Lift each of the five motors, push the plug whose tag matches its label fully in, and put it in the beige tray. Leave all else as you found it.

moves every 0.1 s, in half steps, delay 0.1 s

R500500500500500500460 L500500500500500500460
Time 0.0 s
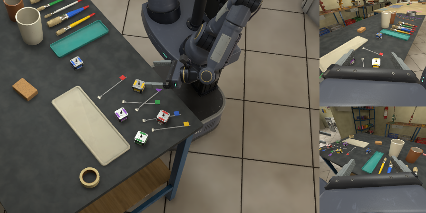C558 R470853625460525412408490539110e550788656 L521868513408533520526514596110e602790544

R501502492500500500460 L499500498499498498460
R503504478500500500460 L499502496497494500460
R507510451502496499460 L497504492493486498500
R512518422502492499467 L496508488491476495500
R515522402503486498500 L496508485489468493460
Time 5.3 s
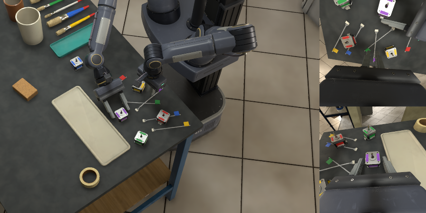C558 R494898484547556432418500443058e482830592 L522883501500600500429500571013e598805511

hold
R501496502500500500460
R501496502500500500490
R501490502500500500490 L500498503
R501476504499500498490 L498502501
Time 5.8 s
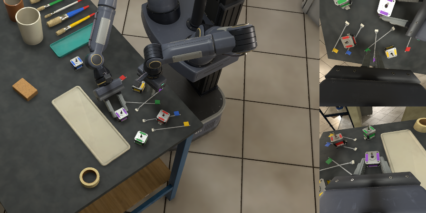C558 R494898484547556432418500443042e482830592 L522883501500600500429500571013e598805511

R499456506 L494508499
R499440511500502500500 L489516496
R492432529500508500500 L484524492
R482434555498514501500 L481530489
R470440579497520500500 L479532489
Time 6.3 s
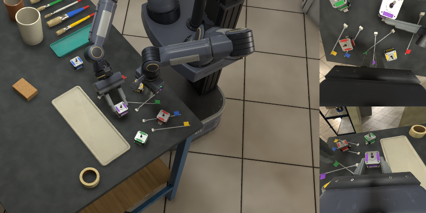C558 R493886487544556430416500446042e483819600 L519887499500600500429500571013e594809505

R467446594500524500500 L479532489
R469454593502522499500 L481528489
R471460583500520500500 L487522493499498498500
R478468566500514500500 L489516496
R486478547500508500500 L493508498
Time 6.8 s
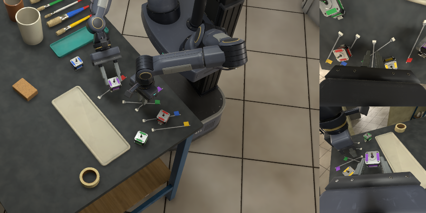C558 R485874509530556423407499463042e485804623 L514895496501600500429500570013e589814500

R493486526 L497504500
hold
hold
L501498502
hold
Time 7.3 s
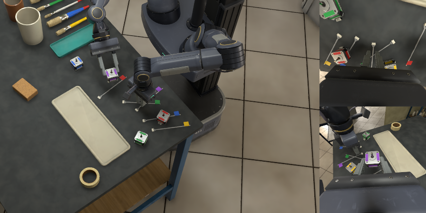C558 R483872513528556422406500465042e486802626 L514896496501600500429500570013e588815499

hold
L498508501
L497520502501498502500
L497532502e495520484
L500534503e496520482
L500526503498498501500e495516487
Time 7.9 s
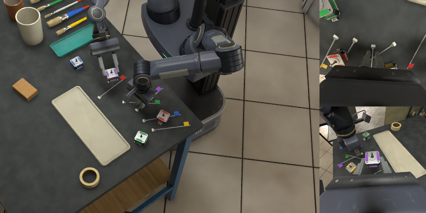C558 R483872513528556422406500465042e486802626 L513901495500600501428500569013e587818497

L501516502498498501487
R501498504
L501500502
hold
hold
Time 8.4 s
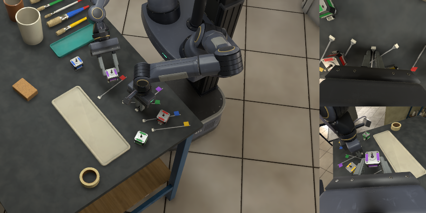C558 R483872513528556422406500465042e486802626 L513904495500600500427500569006e587819496

hold
L500496503
R503496498 L500484503
R507496492 L501466502500502500500
R514498482 L505448503500506500500
R521498471 L506438508500512500500
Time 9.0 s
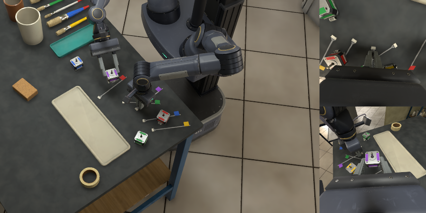C558 R484872512528556422406500465042e486803624 L513899495499600500428499569005e589816498

R526498459499502498500 L514432515500526500500
R529496452 L520430522500540500500
R529496452 L525430529500548500500
R526496459 L522436528499546498500
R523498467 L505452519499536498500
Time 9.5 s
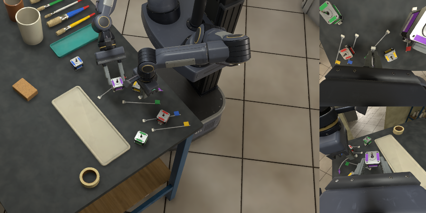C558 R491872500528556422406500466042e489805614 L517882500499600500452500587005e595809506

R517496474 L485468507502526499500e487512487
R510498484 L476484499502514499500e477520474
R505496491 L476494496
R504496499
L496500501
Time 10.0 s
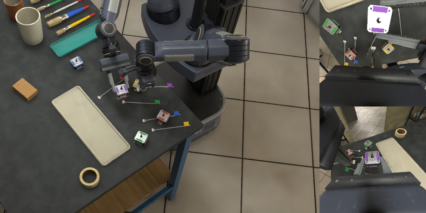C558 R494872495528556422406500466042e491806610 L513877500500600501466500594005e591811503

hold
R500498503
hold
hold
hold
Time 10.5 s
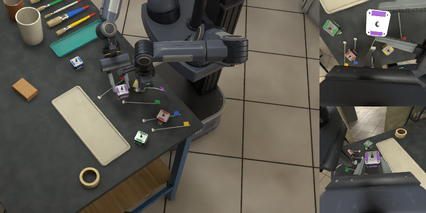C558 R494872495528556422406500466042e491806610 L513877500500600500466500594005e591811503

hold
hold
hold
hold
L490498500498500507500
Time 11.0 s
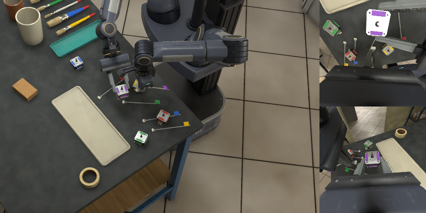C558 R494872495528556422406500466042e491806610 L513877500500600500466500594005e591811503

L480498498496498511500
L475498497495498509500
L476498496
L482498496
L489498499
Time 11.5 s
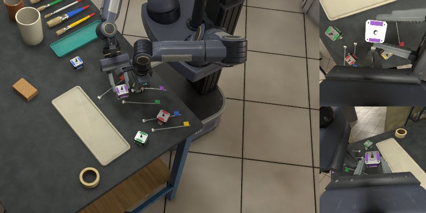C558 R494872495528556422406500466042e491806610 L508877499495600498465500594005e589812502

L496498501
hold
hold
L500498503
hold
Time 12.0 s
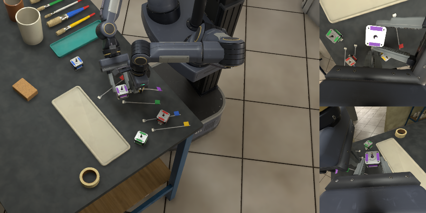C558 R494872495528556422406500466042e491806610 L507877498495600498465500594005e588813501

hold
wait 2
L501500504502500499500
hold
L501498502
hold
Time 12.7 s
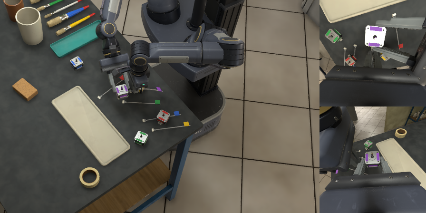C558 R494872495528556422406500466042e491806610 L507877498495600498465500594005e588813501

hold
hold
L500498503499502498500
L498498501
L494498499497500500500
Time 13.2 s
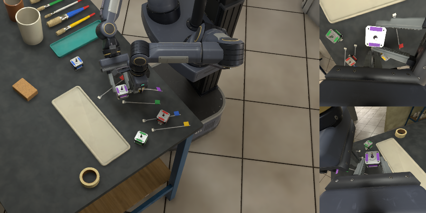C558 R494872495528556422406500466042e491806610 L507877498496600498466500594005e587813501

L492498499
L489498499498500501500
L488500497
R507496505499498498500 L488500497500502503500
R511496504 L486498495
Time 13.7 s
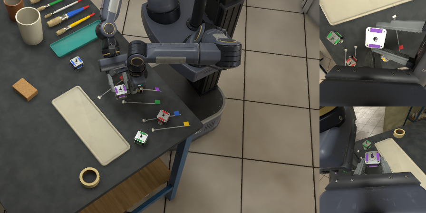C558 R493872494526556421405499468042e491806610 L505877497496600498466501594005e585814500

L483498495498502504500
L483498495
L483498495498502507500
L482498494
L481498495
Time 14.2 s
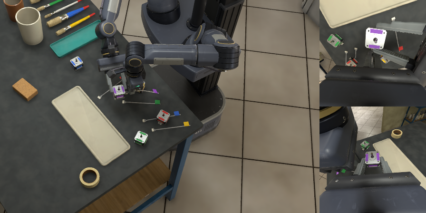C558 R491872494524555420405497470042e491806611 L503877497496600498468500595005e584815499

L479498493
hold
R526498507
L489496496496500508500
hold
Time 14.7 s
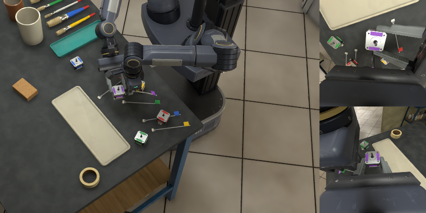C558 R491872494523555420405497470042e491806611 L502877496495600498468500595005e583816498

hold
hold
L490496497
L500496503498498504500
L511496507498496501500
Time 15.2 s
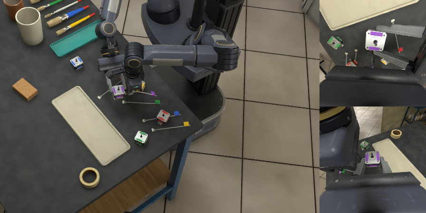C558 R491872494524555420405497469042e491806611 L502877496495600498468500595005e584815499

L517496509498496501500
L517496509498498501515
L512496509500498500500
L505496506
hold
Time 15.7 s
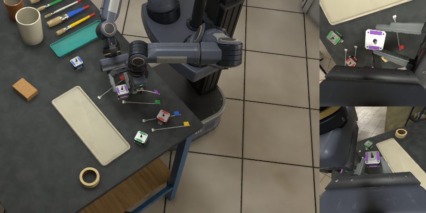C558 R494872495529556422406500466042e491806610 L506877498496600498466501594006e586813500

hold
hold
R498498501 L502496503
R488500494500504500500 L509488505
R475504484500510500500 L521478507498502501537
R457510468498526501500 L535472506498506507500e547482524
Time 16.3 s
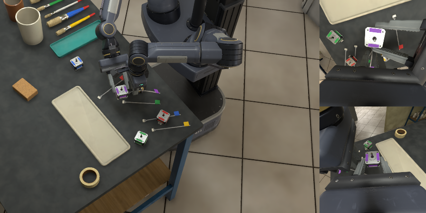C558 R492873493527556422405500468042e491807609 L507876498496600498466501594020e589812502

R444514460498542501500 L542474502497512515500e570474537
R442516459500546500500 L543486494496520524500e582468553
R444512465500542500500 L537498489495524529500
R446512466500540500500 L532510485497526532500e588518515
R440514463500546500500 L534518478500532538500e610580465
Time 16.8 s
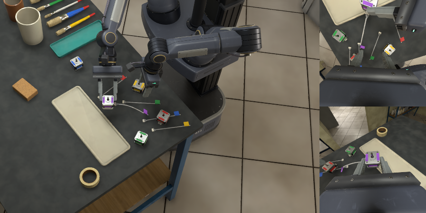C558 R479877483500556417400500500042e500809598 L516872497477597496480499598057e609807512

R437518458500552500500 L539524469500536546500e628628446
R434522458498554501500 L543526467502540552500
R435522462498552501500 L542528470506542553500
R449530471497542502500 L542530472514544553500
R468542479497526502500 L542530472517544550500
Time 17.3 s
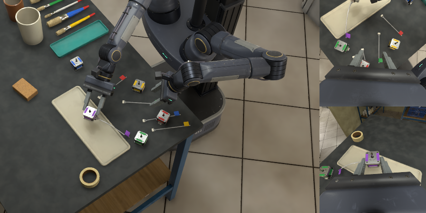C558 R462883473465557426409500542042e524825577 L526879489440579513516496599057e638847502

R483556491498514501500e523562464 L541528475519540546500
R491558502e506542478 L538524480517534538500
R500546503 L533520484513524526500
R500526503500500500511 L524514489507512512500
R500510503 L513508495
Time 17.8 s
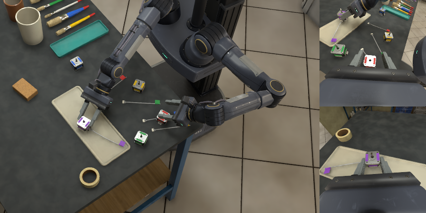C558 R460897470458556429414500550042e526834572 L536885483425552542545493589057e641878501

L506502498500502500500
R501500504
hold
hold
R502484503
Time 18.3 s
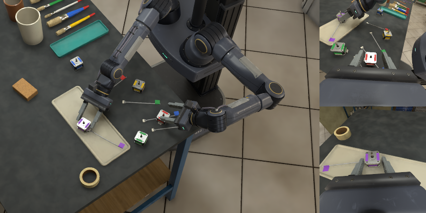C558 R460897470459556429414500550053e526834572 L537886482426551543546493588057e641878501

R501468504498500501500
R503452508494500502500
R503452513488500504467
R504462518481504508500
R503482523477508510500
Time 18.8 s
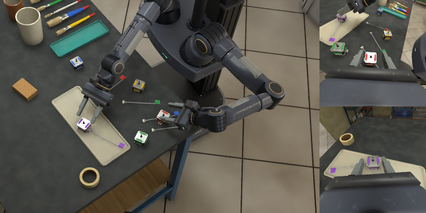C558 R460888472456549425414501551053e524826576 L537886482426551543546493588057e641878501

R505492526476512511500e417460540
R507488528476516511500e435476531 L500498503
R508488539479534512500e511494501
R511496553485552510500e564508481
R510502558500558500500e545506485
